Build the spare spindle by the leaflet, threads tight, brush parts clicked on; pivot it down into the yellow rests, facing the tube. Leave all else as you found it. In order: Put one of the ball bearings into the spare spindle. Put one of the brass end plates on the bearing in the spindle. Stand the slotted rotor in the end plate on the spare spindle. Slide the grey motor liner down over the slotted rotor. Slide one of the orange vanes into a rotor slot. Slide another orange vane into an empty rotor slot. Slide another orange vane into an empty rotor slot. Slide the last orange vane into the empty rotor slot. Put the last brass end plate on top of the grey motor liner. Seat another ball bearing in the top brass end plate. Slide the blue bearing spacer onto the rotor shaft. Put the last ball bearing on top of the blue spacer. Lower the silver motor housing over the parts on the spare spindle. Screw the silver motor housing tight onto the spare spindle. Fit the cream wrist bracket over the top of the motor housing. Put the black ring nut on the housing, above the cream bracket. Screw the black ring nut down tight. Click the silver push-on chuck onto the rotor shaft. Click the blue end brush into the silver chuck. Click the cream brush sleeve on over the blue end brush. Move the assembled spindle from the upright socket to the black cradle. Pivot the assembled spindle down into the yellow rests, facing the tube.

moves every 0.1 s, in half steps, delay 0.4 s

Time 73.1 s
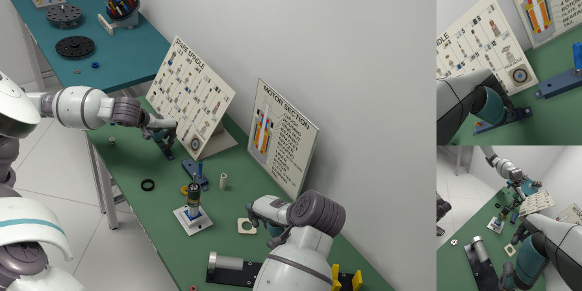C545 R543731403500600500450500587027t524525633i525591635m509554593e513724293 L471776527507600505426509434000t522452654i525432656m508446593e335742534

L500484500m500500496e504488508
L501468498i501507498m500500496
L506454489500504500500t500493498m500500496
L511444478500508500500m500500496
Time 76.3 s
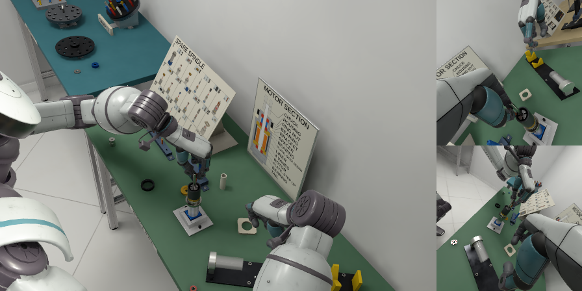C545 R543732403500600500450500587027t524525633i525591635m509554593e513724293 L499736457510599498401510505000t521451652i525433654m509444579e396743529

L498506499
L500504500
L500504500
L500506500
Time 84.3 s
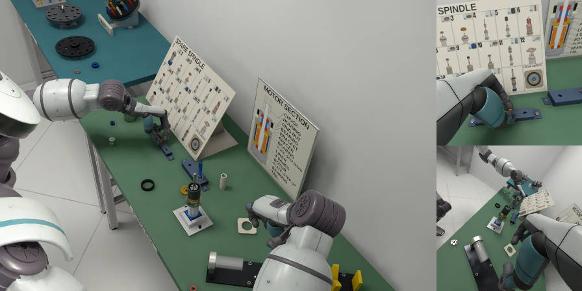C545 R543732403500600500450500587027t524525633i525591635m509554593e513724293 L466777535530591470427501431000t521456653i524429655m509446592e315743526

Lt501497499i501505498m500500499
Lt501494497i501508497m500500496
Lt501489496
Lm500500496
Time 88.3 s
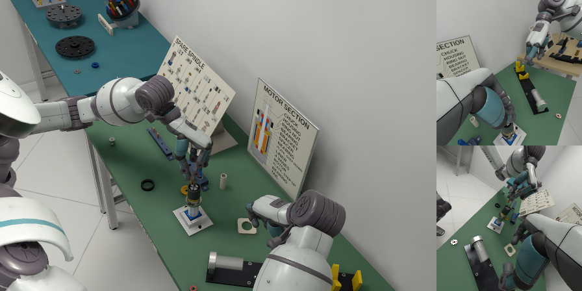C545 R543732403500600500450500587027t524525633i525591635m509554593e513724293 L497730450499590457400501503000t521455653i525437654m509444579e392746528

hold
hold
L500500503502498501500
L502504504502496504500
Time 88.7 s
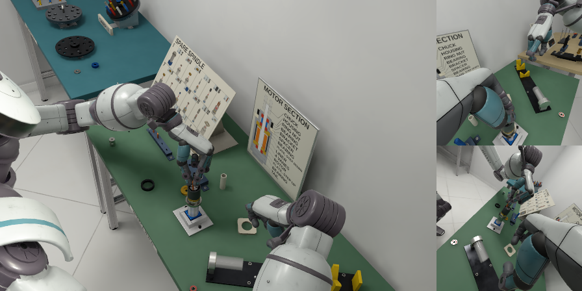C545 R543731403500600500450500587027t524525633i525591635m509554593e513724293 L498735450500590457400501503000t522455653i525437654m509444579e389749527

L502508504501496506500
L502510504499496504500
L502508504
L500506503
L499504502
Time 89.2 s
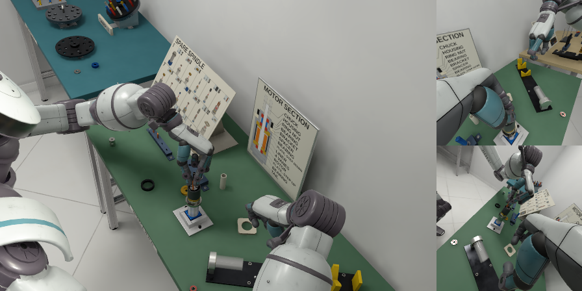C545 R543731403500600500450500587027t524525633i525591635m509554593e513724293 L498736451499591458400499501000t522455653i525437654m509444579e389748527

L500506500
L500506500
L500500500
hold
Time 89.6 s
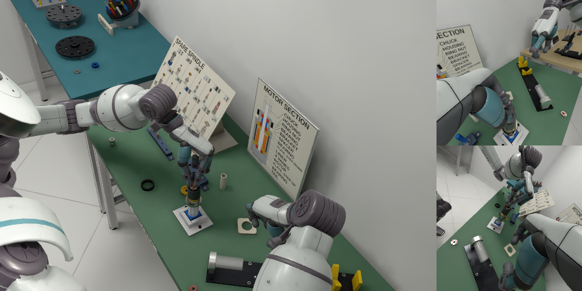C545 R543731403500600500450500587027t524525633i525591635m509554593e513724293 L498737452498590457400498499000t522455653i525437654m509444579e389749527

hold
hold
hold
hold
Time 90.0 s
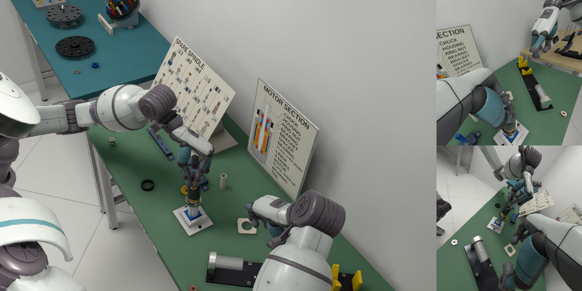C545 R543731403500600500450500587027t524525633i525591635m509554593e513724293 L498737452498590457400498499000t522455653i525437654m509444579e388749527

L500496500
L500492500
L500490500
L500492500
hold
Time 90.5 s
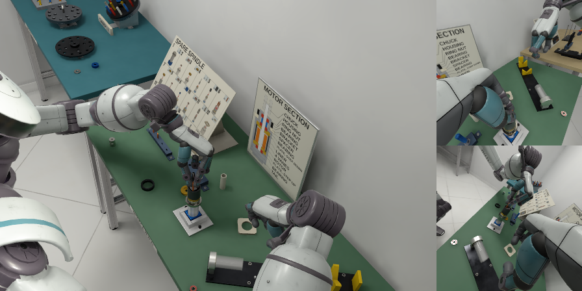C545 R543732403500600500450500587027t524525633i525591635m509554593e513724293 L498737452498590457400498499000t522455653i525437654m509444579e388749527

L500498500
hold
hold
hold
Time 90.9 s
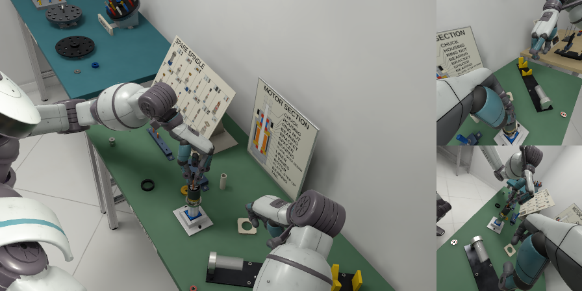C545 R543731403500600500450500587027t524525633i525591635m509554593e513724293 L498736452499590457400498499000t522455653i525437654m509444579e389748527

L500506500500500503500
L500510500500498503500
L500508500
L500506500
L500506500
L500506500
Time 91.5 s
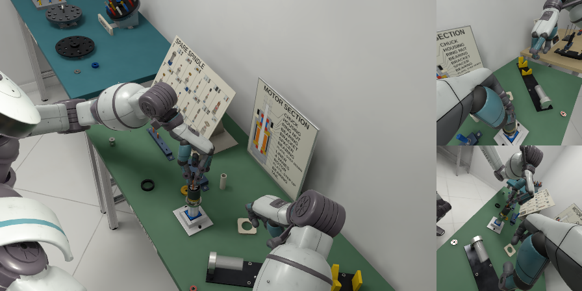C545 R543731403500600500450500587027t524525633i525591635m509554593e513724293 L498736452497590457400497499000t522455653i525437654m509444579e390748527

L500504500
L502504501
L502504501
L500506500
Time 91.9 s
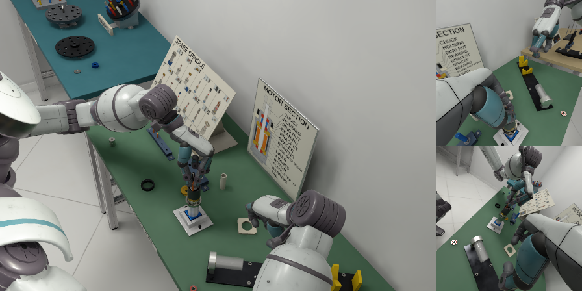C545 R543731403500600500450500587027t524525633i525591635m509554593e513724293 L498738451498590457400497499000t522455653i525437654m509444579e389749527

L500508500
L500508500
L500506500
L500504500
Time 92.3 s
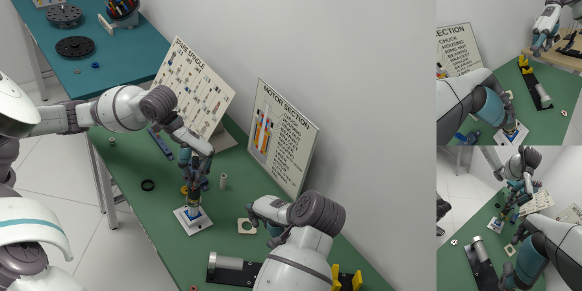C545 R543732403500600500450500587027t524525633i525591635m509554593e513724293 L498739452498590457400497499000t522455653i525437654m509444579e389749527

hold
hold
Lt501491497i500501499
Lt500497499i500501500
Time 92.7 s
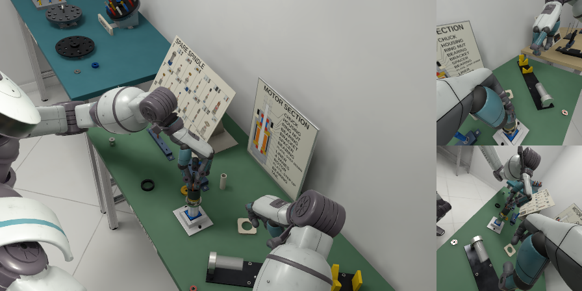C545 R543732403500600500450500587027t524525633i525591635m509554593e513724293 L498740452498590457400497498000t522455653i525437654m509444579e388750527

Lt500501500i500499500
hold
Lt501501500i500499500
Lt501500500i500497501
Lt501502500i499494502
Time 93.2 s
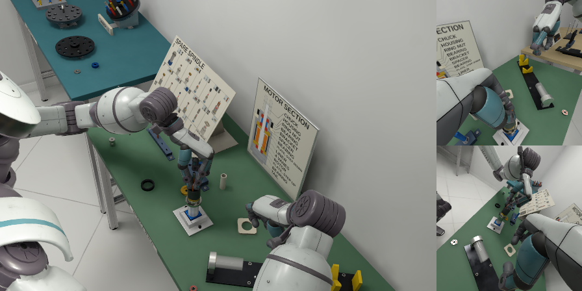C545 R543732403500600500450500587027t524525633i525591635m509554593e513724293 L498740452498590457400497498000t521456653i525437655m509444579e388750527

Lt500505499i498488501m500501504
Lt500509500i497479501m500502509
Lt500506500i498486500m500502509
Lt500502500i500495499m500502506
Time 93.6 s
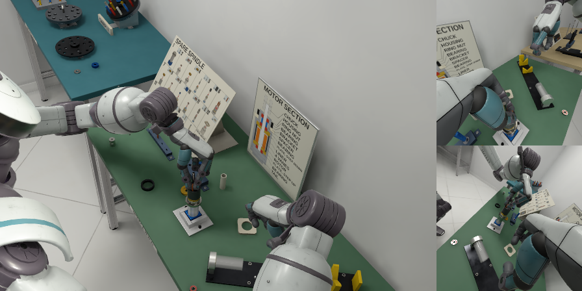C545 R543732403500600500450500587027t524525633i525591635m509554593e513724293 L498740452498590457400497498000t522459653i526437655m509444579e388750527

Lt500499500m500501504
Lt499498500m500500503
Lt500497500i500501500m500500503
L500498500t500497500m500499502
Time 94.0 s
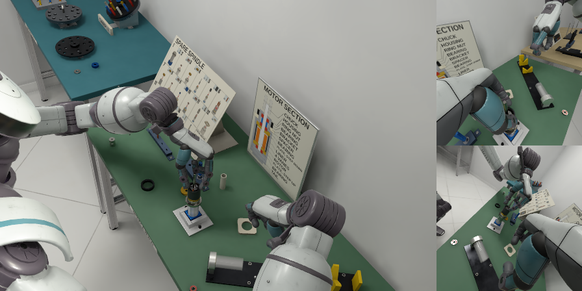C545 R543732403500600500450500587027t524525633i525591635m509554593e513724293 L498740452498590457400497498013t522466653i523419656m509446587e388750527

Lm500499502
L500494500
L500480500t500499500
L500460500
L500442500
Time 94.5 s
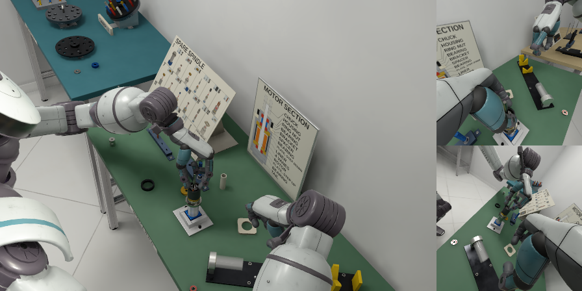C545 R543732403500600500450500587027t524525633i525591635m509554593e513724293 L498740452498590457400497498007t522462653i524422655m509446592e388750527

L499434502
L498442509
L491460521502498501500
L479484545503494503500
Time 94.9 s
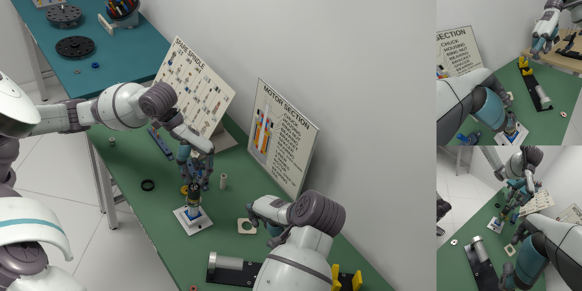C545 R543731403500600500450500587027t524525633i525591635m509554593e513724293 L498734452498590457400497498007t522461653i524422655m509446592e390748527

L467500568507490501500
L456518591510484500500
L447532604514478501500
L445544610516474503500
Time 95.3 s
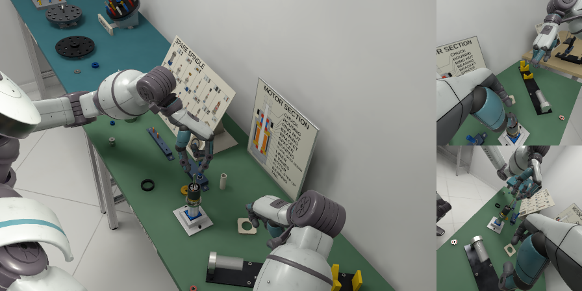C545 R543732402500600500450500587027t524525633i525591635m509554593e513724293 L497723455498591458400497497007t522461653i524422655m509446593e395742530

L446550609519470503500
L448554607520470504500
L446556606522470505500
L449558606523468504500
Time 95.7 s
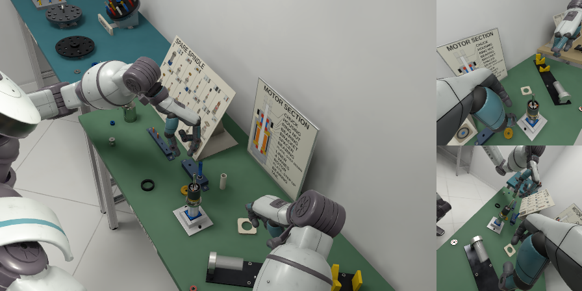C545 R543731403500600500450499587027t524525633i525591635m509554593e513724293 L487728475503594466401497483007t522461653i524422655m509446592e377739537

L449562603522468502500
L450566601522470502500e408468502
L451568600520472504500
L455568592519474503500
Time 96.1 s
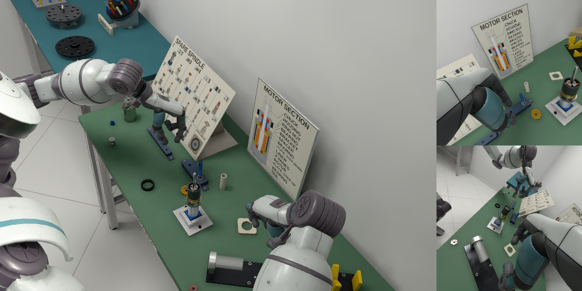C545 R543731403500600501450499587027t524525633i525591635m509554593e513724293 L476740499507598480408498461007t522461653i524422655m509446593e353735540

L461568582516478503500
L469562565512484502500
L478554549510488500500
L486544530507492501500
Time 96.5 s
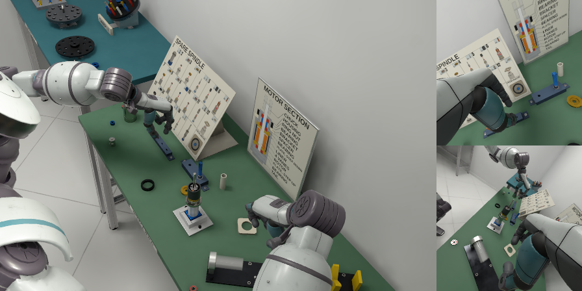C545 R543731403500600501450499587027t524525633i525591635m509554593e513724293 L466754521507600496418504442007t522461653i524422655m509446593e333728541

L492534516
L496518507
hold
L501500498
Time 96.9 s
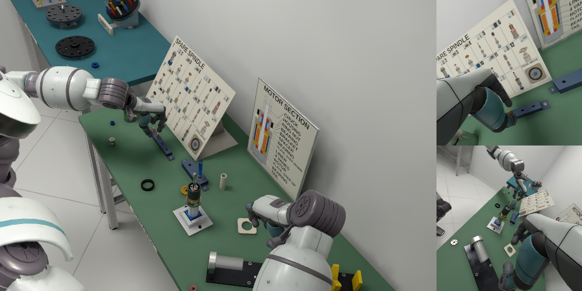C545 R543731403500600500450500587027t524525633i525591635m509554593e513724293 L459767535507600505426508434007t522461653i524422655m509446593e322726539

hold
hold
hold
L502502507
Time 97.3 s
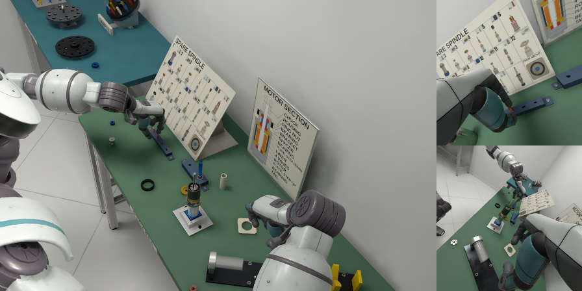C545 R543731403500600500450500587027t524525633i525591635m509554593e513724293 L459770536506600505426508433007t522461653i524422655m509446593e321726538

L506504515
L509506520
L509506520
L507510519501500498500
L506512515
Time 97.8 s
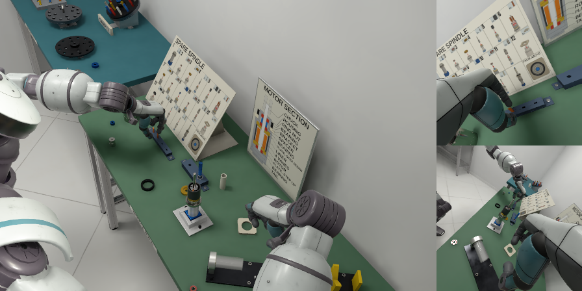C545 R543731403500600500450500587027t524525633i525591635m509554593e513724293 L459770537506600505426508433007t522461653i524422655m509446593e322726538

L504516508
L502518504
L502518501e494498501
L500514500e497496500
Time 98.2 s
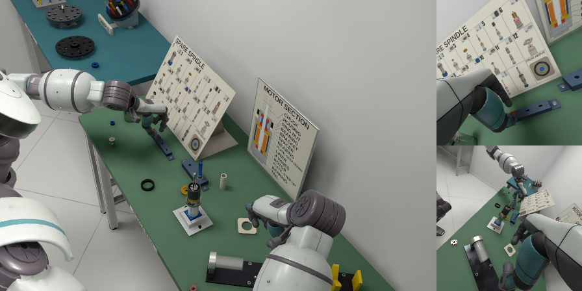C545 R543732403500600500450500587027t524525633i525591635m509554593e513724293 L461772541507600505426509433007t522461653i524422655m509446593e323727538

Le497498500
hold
hold
hold
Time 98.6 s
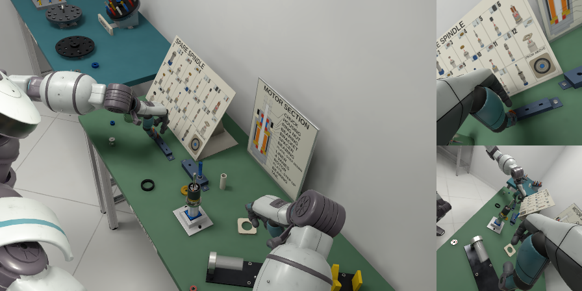C545 R543731403500600500450500587027t524525633i525591635m509554593e513724293 L462775542507600506426509434007t522461653i524422655m509446593e323728538

Lt500497500i500503500
Lt500496500i500504500
Lt499496500i500505500
Lt500496500i501505500
L500502500t500496500i501505500
Lt500496500i501505500
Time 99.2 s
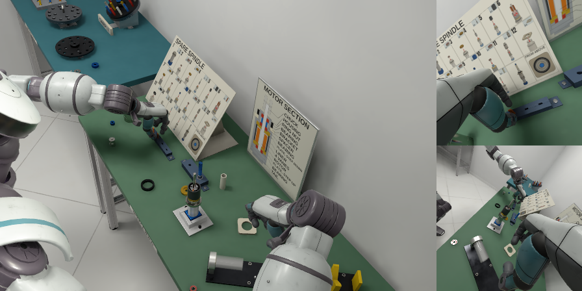C545 R543732403500600500450500587027t524525633i525591635m509554593e513724293 L462776542507600506426509433006t522461653i524423655m509446593e322728538

Lt500496500i500505500
Lt500496500i500505500
Lt500498500i500503500
Lt500497499i501504499
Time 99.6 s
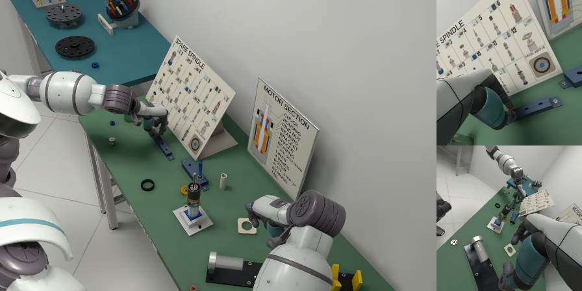C545 R543731403500600500450500587027t524525633i525591635m509554593e513724293 L462776542507600506426509433000t522456653i525429655m509446593e322728538

Lt500494497i501507497m500500497
Lt501491496i502509496m500501496
Lt501491497
L500490500t501491497m500500496
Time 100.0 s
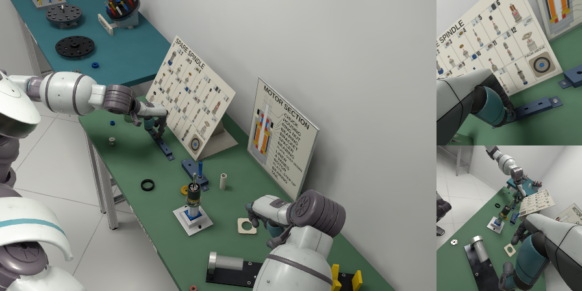C545 R543731403500600500450500587027t524525633i525591635m509554593e513724293 L462776542507600506426509433000t521453654i525433656m509446593e322728538

L500476500t501491498m500500496
L502452501m500500496
L503428497i501509497m500500496
L505404494498508499500
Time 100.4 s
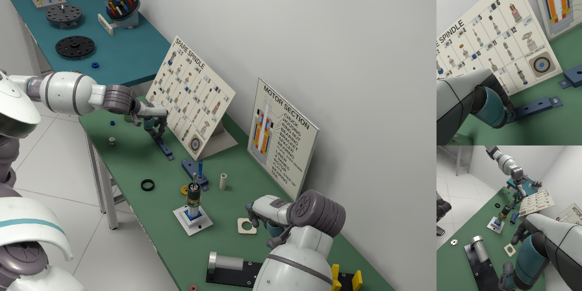C545 R543732403500600500450500587027t524525633i525591635m509554593e513724293 L462776542507600506426509433000t521452652i525434655m509446589e322728538

L507388488498518499500m500500496
L511376481500530500500
L516374472500540500500m500499497
L519376461497548500500
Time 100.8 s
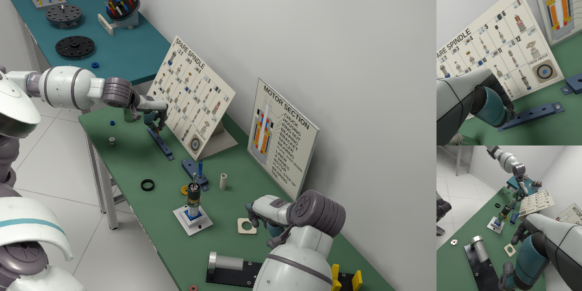C545 R543732403500600500450500587027t524525633i525591635m509554593e513724293 L462766542507600506426509433000t521451653i525433655m509446584e323725539

L521380455497554500500
L526384449497558500500
L531390440497560500500
L536396431497562500500
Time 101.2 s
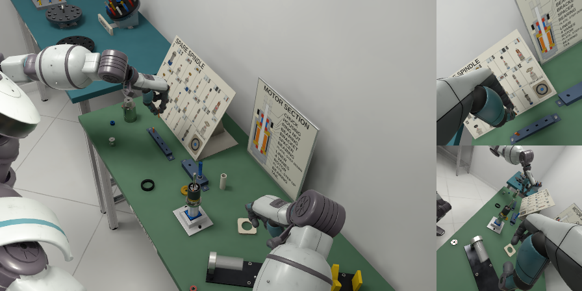C545 R543731403500600500450500587027t524525633i525591635m509554593e513724293 L464738537509600504412510454000t521451653i525433655m509445580e327714544

L540402424497564500500
L543410416497566500500
L546420410497568500500
L548430405497568500500e640490497
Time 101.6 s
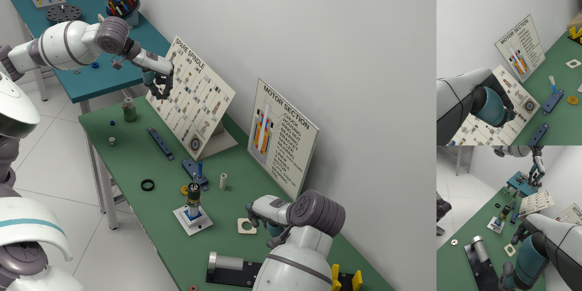C545 R543731403500600500450500587027t524525633i525591635m509554593e513724293 L469717526509600501401509488000t521451653i525433655m509445579e337713547

L551442397497566500500e646490486
L551456394497564500500e645494475
L551472394497560500500
L549490400497556500500
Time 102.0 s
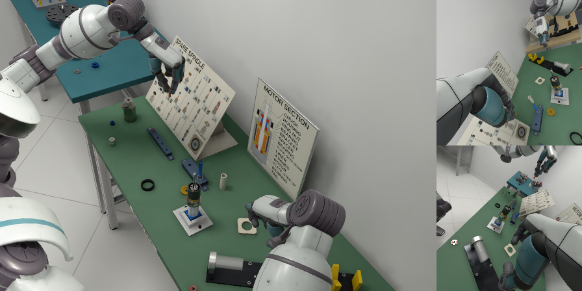C545 R543731403500600500450500587027t524525633i525591635m509554593e513724293 L477697509508600496407509535000t521451653i525433655m509445579e363713549

L545508408497552500500
L540524414500546500500
L538538420500542500500
L533552429498542499500
